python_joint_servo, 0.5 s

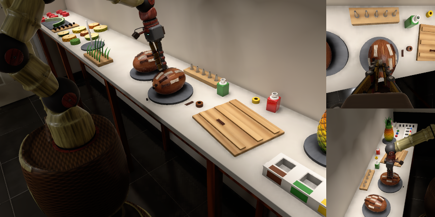R joints -20 -28 64 80 -12 62 20, 484 116 994, 11 -15 -98, 9 -98 16, 11. Torso joints 123. Base. Camera 40 -921 1510, 31 77 -55, 89 -44 -11
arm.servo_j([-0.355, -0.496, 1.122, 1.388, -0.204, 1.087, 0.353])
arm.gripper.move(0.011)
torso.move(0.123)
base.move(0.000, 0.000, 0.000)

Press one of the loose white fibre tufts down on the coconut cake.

arm.servo_j([-0.325, -0.455, 1.102, 1.360, -0.161, 1.112, 0.233])
arm.gripper.move(0.009)
